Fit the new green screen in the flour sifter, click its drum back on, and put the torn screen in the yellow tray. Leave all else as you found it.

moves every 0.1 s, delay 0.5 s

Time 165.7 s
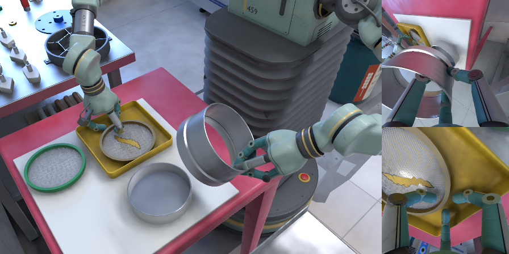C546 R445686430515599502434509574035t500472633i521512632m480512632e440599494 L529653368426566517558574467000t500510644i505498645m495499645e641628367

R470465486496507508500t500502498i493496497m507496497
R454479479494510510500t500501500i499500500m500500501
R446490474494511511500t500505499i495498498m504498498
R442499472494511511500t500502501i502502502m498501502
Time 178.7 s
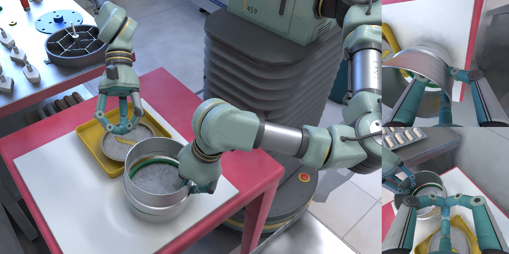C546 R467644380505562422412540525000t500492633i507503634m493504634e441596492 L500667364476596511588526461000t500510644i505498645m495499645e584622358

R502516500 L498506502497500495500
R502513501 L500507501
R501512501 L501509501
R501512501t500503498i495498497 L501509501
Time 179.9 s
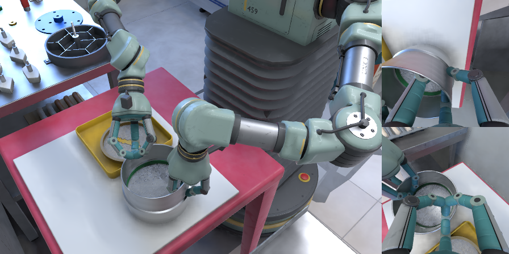C546 R470656376505562422411539525000t500492633i507503634m496503633e443605487 L499671365488599505591513460000t500510644i505498645m496499645e575620360

R501485499 L501498500
R501475500 L501494500
R501470501 L502491500
R501477502
L502492502
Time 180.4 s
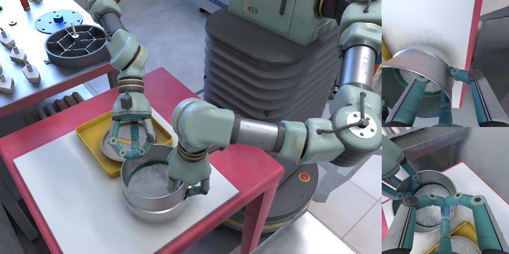C546 R470657376505562422411539525000t500491633i508503633m496502633e443605486 L499671365488599506591513460000t500510644i505498645m496499645e575620360

hold
Ri497499497
hold
Rm502499498
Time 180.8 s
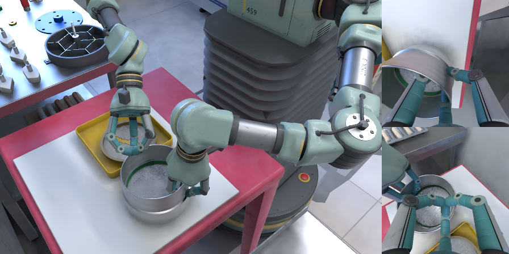C546 R470650376505562422411539525000t500491633i507503633m494503633e443600487 L499671365489599506591513460000t500510644i505498645m495499645e576619359

R501492502 L498494500500498501500
R501484503e500487500 L494490498500496501500e496499502
R498477509i497498498 L485490495500491501500e483495505
R494475516 L477492491501486501500
R489476526t500496502i503501502m497502502 L470494488501482501500
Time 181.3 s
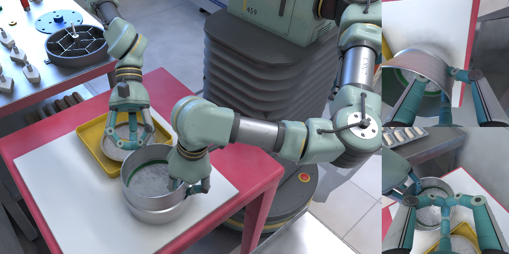C546 R470648376505562421411539525000t500491633i507503633m494503633e442599487 L499670365489599506591512460000t500510644i505498645m495499645e576618359

R485477534t500482508i516509508m483509508 L465495487500479502500
R482479540t500470510i528516510m471516510 L463495486500478502500
R481480543t500472508i527516509m472516509 L462496486500478502500
R481482544t500483503i518511504m482511504 L462497486500478501500
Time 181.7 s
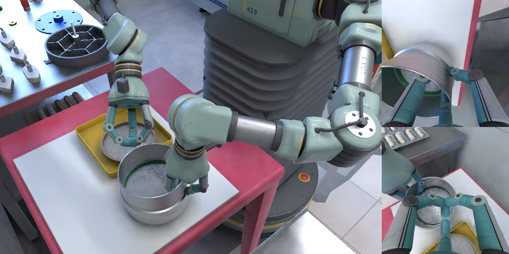C546 R470644377505562421411539525000t500492633i507503633m494503632e442594490 L496668364489599505593512465000t500510644i505498645m495499645e572617360

R481483543i508505501 L462497486499478501500
R483484540i502502500 L465499488499481502500
R485485537e498490538 L471501490499484502500
R488488531t500499500 L482504493499489502500
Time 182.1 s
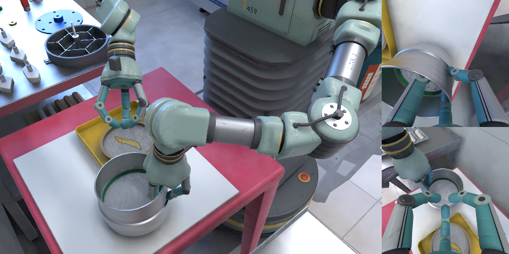C546 R463636390505561421411539525052t500465642i529516642m471516642e438590502 L483667358488599503599512491000t500510644i505498645m495499645e560616365

R490490524 L492508497499494501500t500474483i467519467m533518467
R494493515i499500500m501499500 L498507499t500489494i484509489m516509489
Lt500501500i501500500m499500500
L500500500t500502500i501499500m499499500
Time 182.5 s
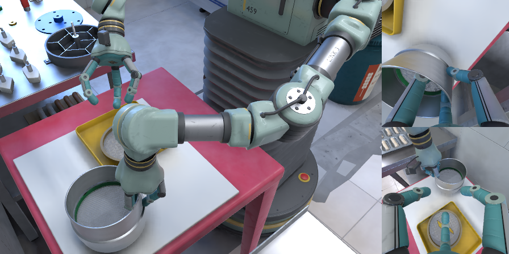C546 R458631402505561421411539525068t500459643i537521643m464521643e436587518 L471668354488599500599512512000t500510644i505498645m495499645e546613374

R502499501 L500499500t500502499i502499499m498499499
L500499500t500502499i503499499m497499499
Lt500511500i512493500m488492500
Lt500515501i513492501m487491501
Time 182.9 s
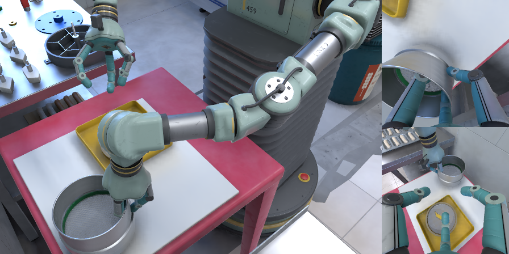C546 R454628410505561421411539525068t500459643i536521643m464521643e436585525 L467671353488599498597512519000t500512645i505498646m495498646e542613378

Li511493501
Lt500503501
Lt500496501
Li501499500m499499500
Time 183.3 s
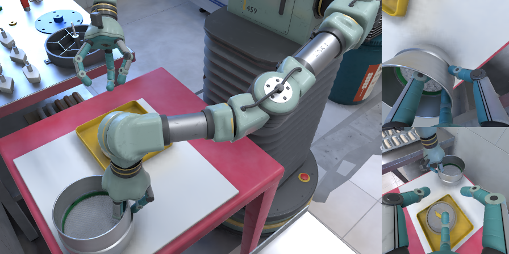C546 R454628410505561421411539525067t500459643i536521644m464521643e436585525 L467671352487599498597513519006t500516645i508496645m492497645e541613378

hold
R502498499 L504498501
L505498501
hold
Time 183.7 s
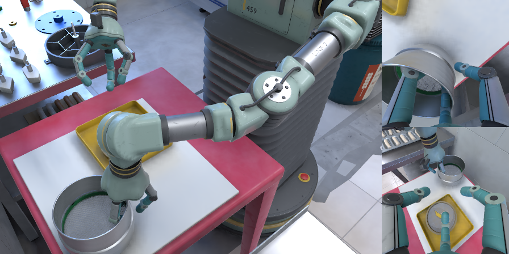C546 R454628410505561421411539525067t500459643i536521644m464521643e436585525 L467671352487599498597513519033t500527646i520489646m480489646e541613378

hold
hold
L502488500
L501477500m499500500
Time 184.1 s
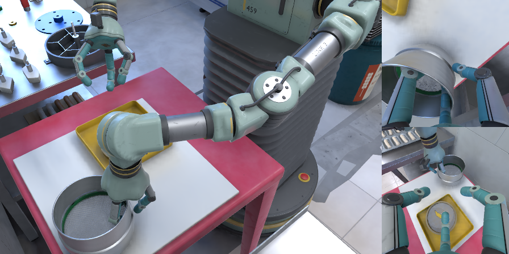C546 R454628410505561421411539525067t500459643i536521644m464521643e436585525 L467671352487599498597513519032t500524647i521488646m479488646e542613378

L501464500
L502458502t500502500i502499500m498499500
L509455504499501503500
L517457507497502506500t500504500i504498500m497498500
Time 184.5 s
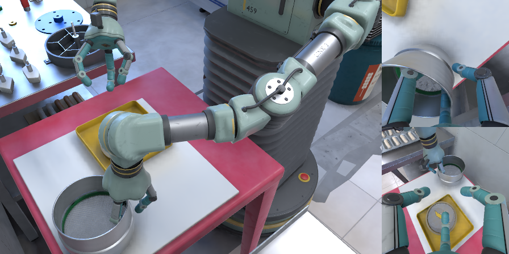C546 R454628410505561421411539525067t500459643i536521644m464521643e436585525 L467671352487599498597513519032t500524647i521488646m479488646e542613377

L526465509495503510500t500505500i505497500m495497500
L531474511493504513500
L536480513493505515500t500505500i505497500m495497500
L540482515491506517500t500506500i505497500m495497500
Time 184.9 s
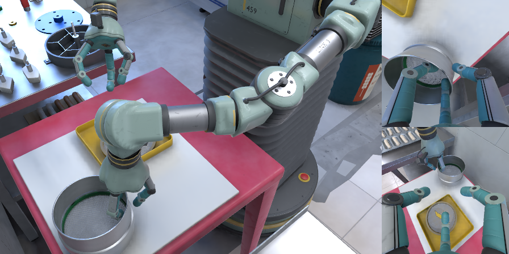C546 R454628409505561421411539525067t500459643i536521644m464521643e436585525 L467660352487599498597513519034t500525647i522488646m478487646e543606375

L543480517491507518500t500506500i505497500m495497500
L545480518490507519500t500507500i506497500m494497500e564524483
L545479518490507519500t500505500i505497500e561523488
L544480517490507518500t500507500i506496500m494497500
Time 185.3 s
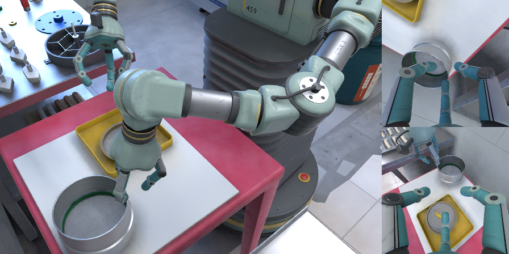C546 R454628409505561421411539525067t500459643i536521644m464521643e436585525 L475649355476597492596525514044t500530647i526485646m474485646e560608364

L540481515491506517500m495497500
L532485513492505513500t500505500i505497500m495497500
L523489510495504510500
L512494506497502505500i502499500
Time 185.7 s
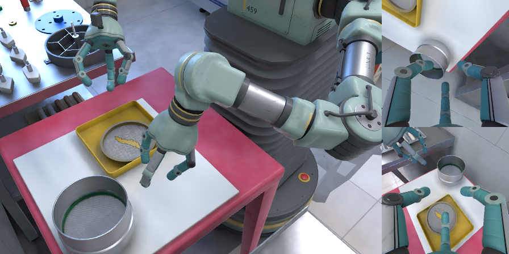C546 R454628409505561421411539525067t500459643i536521644m464521643e436585525 L488643360455588485589546504059t500538647i532482647m468481647e582616357

hold
hold
hold
hold
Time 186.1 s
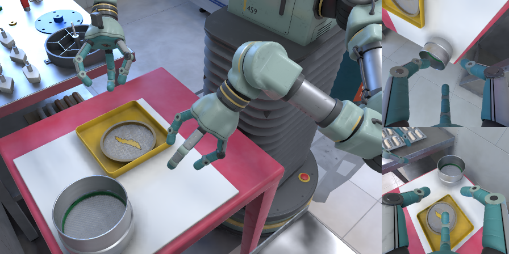C546 R454628409505561421411539525067t500459643i536521644m464521643e436585524 L500637364439576479579561492071t500544647i538478646m462478647e598620356

hold
L500498501
L499499501
hold
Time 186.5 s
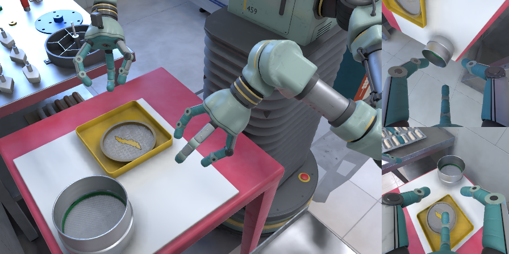C546 R454628409505562421411539525067t500459643i536521644m464521643e436585524 L502636365436574479577563491073t500545647i539477646m461478647e600621356

hold
hold
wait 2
L501498500
hold
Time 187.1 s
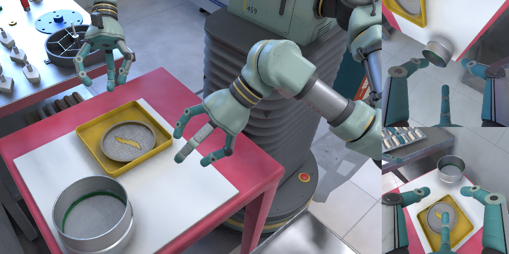C546 R454628409505562421411539525067t500459643i536521644m464521643e436585524 L502636365436574479577563491073t500545647i539477646m461478647e599621356

hold
hold
hold
hold
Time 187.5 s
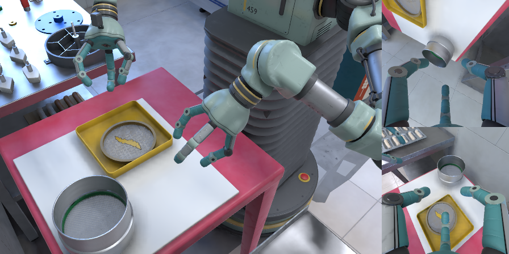C546 R454628409505562421411539525067t500459643i536521644m464521643e436585524 L502636365436574479577563491073t500545647i539477646m461478647e599621356

hold
hold
hold
hold
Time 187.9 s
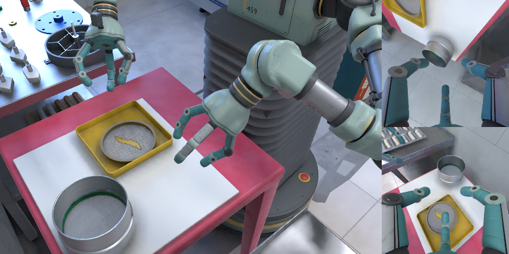C546 R454628409505562421411539525067t500459643i536521644m464521643e436585524 L502636365436574479577563491073t500545647i539477646m461478647e599621356

done
